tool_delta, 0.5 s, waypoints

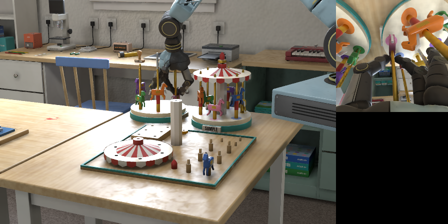R 32 461 2048, 8 95 30, -89 -7 45, 10, tips 0 -17 176, 30 97 176, 0 16 178, -30 95 176. Base. Camera 575, 0 26 97, 100 1 0

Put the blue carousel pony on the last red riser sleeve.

R500500500500500500510t500493500i500521487m500504500r500526484 B500500500
